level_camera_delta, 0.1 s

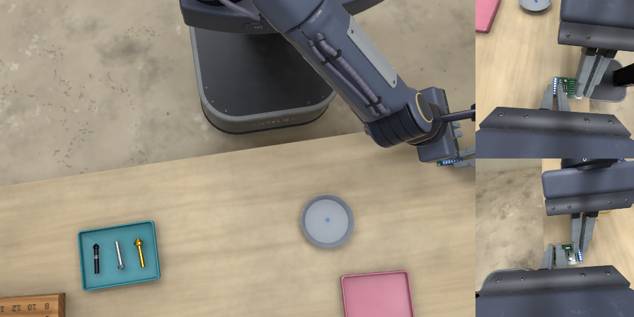R 379 745 179, 70 71 10, 14 0 -99, 5. L 395 756 130, -56 83 -8, -15 0 99, 7. Camera 777, 1 99 17, 100 -1 0

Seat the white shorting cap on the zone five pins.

R500503500500500500496 L500501500500500500493
